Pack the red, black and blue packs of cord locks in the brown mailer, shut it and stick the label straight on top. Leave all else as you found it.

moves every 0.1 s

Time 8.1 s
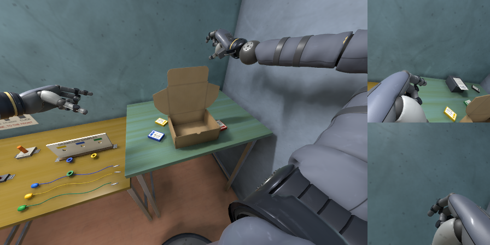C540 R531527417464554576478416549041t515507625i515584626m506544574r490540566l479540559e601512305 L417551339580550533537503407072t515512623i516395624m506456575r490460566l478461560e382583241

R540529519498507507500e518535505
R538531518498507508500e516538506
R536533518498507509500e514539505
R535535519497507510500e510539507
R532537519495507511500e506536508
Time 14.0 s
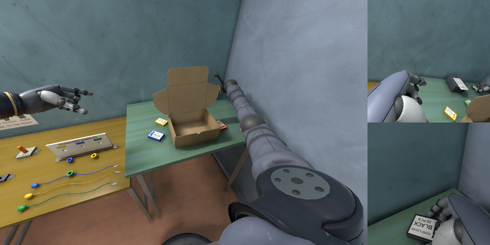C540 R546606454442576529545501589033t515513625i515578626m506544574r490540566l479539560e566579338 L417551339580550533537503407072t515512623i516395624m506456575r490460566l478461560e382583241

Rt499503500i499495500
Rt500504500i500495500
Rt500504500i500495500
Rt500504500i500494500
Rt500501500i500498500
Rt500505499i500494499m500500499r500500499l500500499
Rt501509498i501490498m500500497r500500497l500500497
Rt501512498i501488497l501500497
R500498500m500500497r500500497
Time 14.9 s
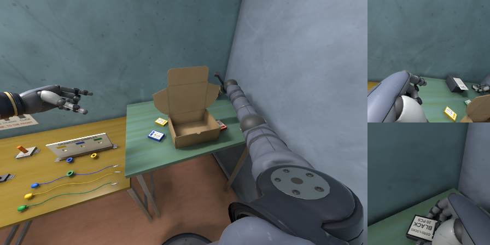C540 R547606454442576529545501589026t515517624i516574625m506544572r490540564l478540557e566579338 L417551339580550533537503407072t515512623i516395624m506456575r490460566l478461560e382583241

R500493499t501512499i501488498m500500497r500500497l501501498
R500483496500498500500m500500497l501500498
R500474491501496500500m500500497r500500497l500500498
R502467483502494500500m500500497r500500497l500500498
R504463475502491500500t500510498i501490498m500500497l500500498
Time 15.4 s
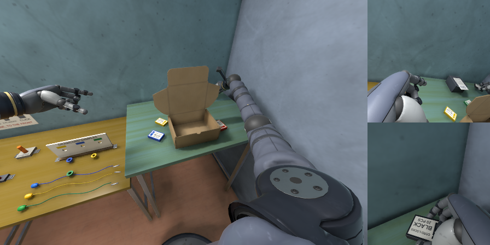C540 R547596450441576526541500591026t515517625i515573625m506544567r490540560l479540554e572578336 L417551339580550533537503407072t515512623i516395624m506456575r490460566l478461560e382583241

R509462469502490500500t500509499m500500497r500501497l500501498
R512465465501489499500t500510498m500500497l500501498
R515469462501489499500t501512498i501489498m500501498
R517473460501489499500i501488498r500501499l500501498
R518478457500489499500m500501499
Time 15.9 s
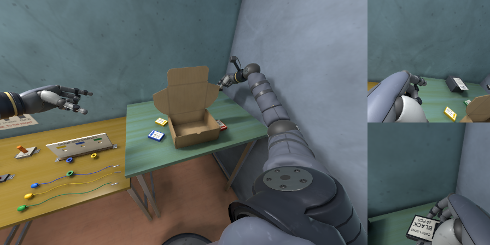C540 R553579430439577517523497597026t515517624i515573625m506544563r490541557l478541552e590577326 L417551339580550533537503407072t515512623i516395624m506456575r490460566l478461560e382583241

R518481455500490499500r499501499e534494473
R516484454499490498500r499501499e527499474
R513488453499489498500e517510477
R509492451499489498500
R506496450499490498500
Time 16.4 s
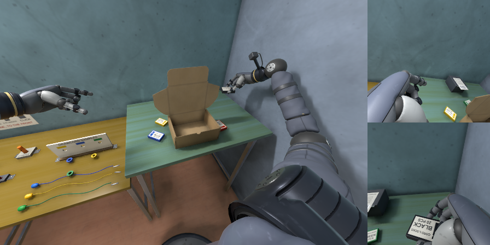C540 R560572405439579505505497600027t515517624i515573625m506545563r490542556l478542551e602580313 L417551339580550533537503407072t515512623i516395624m506456575r490460566l478461560e382584241

R500499451499490499500
R492502452498490499500 L501501500t500496501i500504501
R482505455498491499500 L505505502500502502500t500488501i499511501
R474507458498491500500 L511510505499505504500t500489501i500512501
R467508463498492500500 L520518509499508507500t500487500i500512500
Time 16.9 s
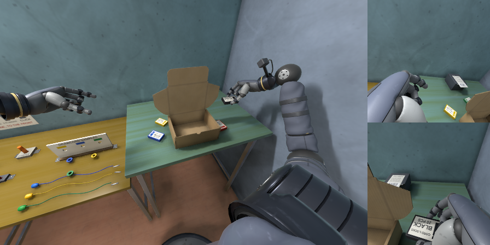C540 R554573380441581494488499599027t515517624i515573625m506545563r490542556l478542551e601593305 L419554340580552530533503406057t515502624i515405625m506456575r490460566l478461560e383584243

R462509469499493501500 L529526512499511509500t500496501i500505501m500500499r500500499
R458509474499494501500 L534531513498513511500t500497500i500504500
R455509477499495502500 L535533514498513512500t500496500i500504500
R453508481499496502500 L535533515498513512500t500491500i500508500m500500498r500499499l501500499
R452508484499496502500 L536532514498514512500t499500500i500501500m500501500r500500501l501500500
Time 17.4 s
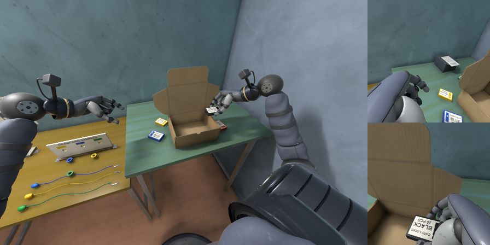C540 R531578365441580487478500598027t515517624i515573625m506545563r490542556l478542551e598599304 L436571347572568510510504401044t515494625i515414625m506456574r490460565l478461559e390584252

R452508487499497502500 L537532514498514512500t500501500i500498500m500500501r500500501
R452508488499497502500 L537533514498513512500e516491521
R453506490500497502500 L535532514498512511500
R456505492500498503500 L531529512498512510500
R466504495 L524522509499509508500
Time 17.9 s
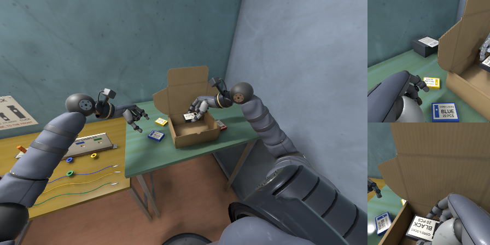C540 R505582359439577483473500596027t515517624i515573625m506545563r490542556l478542551e594597311 L455588353556582491484500401046t515495625i515412625m506456574r490460566l479461560e401580263

R478503497500499501500 L516514506500506505500
R489500499 L507506502
R497499500500500501500 L502501500500500501500
R500500500
hold
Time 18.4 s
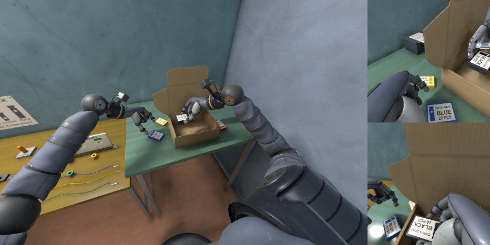C540 R499583358438577482472500596027t515517624i515573625m506545563r490542556l478542551e592597313 L459592355552585488479498402046t515495625i515412625m506456574r490460566l479461560e404579266

hold
hold
R499500500 L499500500
R498500500 L498500500 B500500498
R498499501 L497500500 B499500496
R497499501 L497500500 B498500494
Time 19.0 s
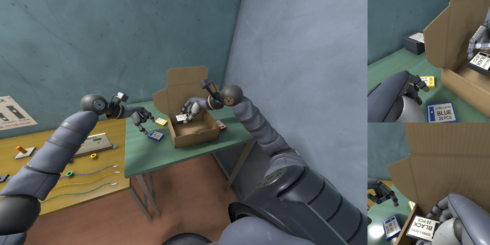C540 R498583358438577482472500596027t515517624i515573625m506545563r490542556l478542551e591597313 L459592355552585488479499402046t515495625i515412625m506456574r490460566l479461560e404579266

R496499501500499500500 L496499500500499500500 B498500492
R494500501 L494499500 B498500489
R492500502500499500500 L492500500500499500500 B497500488
R489500503500498500500 L489500499500498500500 B497500487
R487499502500497500500 L487500498500497500500 B496500485
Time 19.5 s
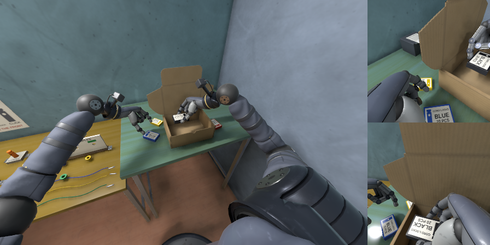C540 R494583359439577480470500595027t515517624i515573625m506545563r490542556l478542551e588596316 L455592355552585489481499402046t515495625i515412625m506456574r490460566l479461560e402579265

R485499502500497500500 L485500498500497500500 B496500483
R484500502500498500500 L484500498500498500500 B495500482
R482500502500497500500 L483500498500497500500 B495500481
R480500502500496500500 L481500497500496500500 B495500480
R479499502501497500500 L479500496500496500500 B495500479
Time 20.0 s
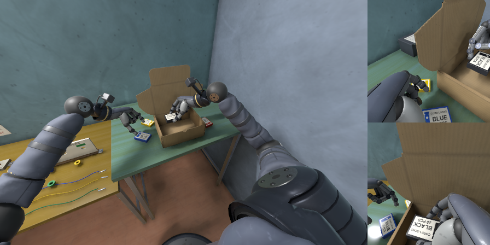C540 R485583361440577477464500593027t515517624i515573625m506545563r490542556l478542551e581596322 L446592354553585492487499401046t515495625i515412625m506456574r490460566l479461560e397580261

R477500502501497501500 L478500496500496500500 B495500478
R476500501500496501500 L478500495500496500500 B494500477
R476500501500495500500 L478500494500496500500 B494500476
R475499500500495500500 L476500493500496500500 B494500476
R474499499500496500500 L475499493500496500500 B494500476
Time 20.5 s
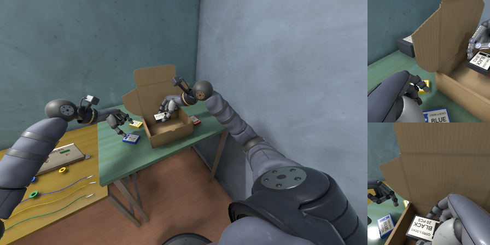C540 R472583361442577472457500590027t515517624i515573625m506545563r490542556l478542551e569597328 L433592351553585496495499400046t515495625i515412625m506456574r490460566l479461560e391580255

R472500499500496500500 L474500492500495500500 B493500476
R472500499500495500500 L474500491500495500500 B493500475
R473499498500495500500 L475499491500495500500e492504488 B494500475
R474500497500496500500 L476499491500495500500 B494500476
R473500497500496500500 L476501490500495500500 B494500477
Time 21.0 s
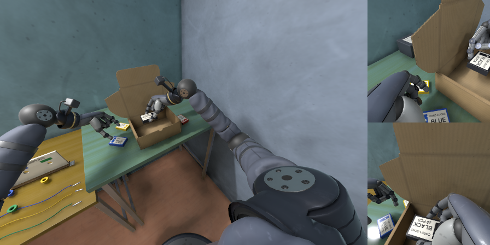C540 R457583360445577467449500586027t515517624i515573625m506545563r490542556l478542551e555597332 L420592347553585501504499400046t515495625i515412625m506456574r490460566l479461560e386582248

R472500496500495500500 L475500489500496500500 B494500478
R473499496501495501500 L476499489500496500500 B494500478
R475500496500496501500 L477500489500495500500 B495500479
R477500495500496500500 L479500489500495500500 B495500479
R477500495500496500500 L480500489500496500500 B495500481
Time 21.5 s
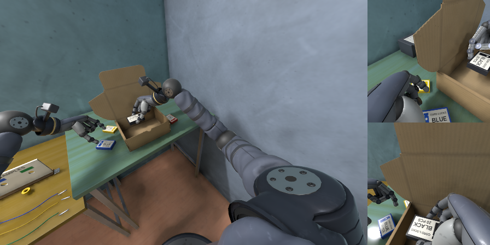C540 R443583358448577462442500581027t515517624i515573625m506545563r490542556l478542551e543596334 L407592341553585506513499401046t515495625i515412625m506456574r490460566l479461560e381582240

R477499495500496500500 L480500489500496500500 B495500483
R479499494500496500500 L481500489500496500500 B496500484
R480500494500497500500 L483500489499497500500 B496500485
R482500495501497500500 L485500490499497500500 B496500487
R484500495501497500500 L486500491500497500500 B497500489
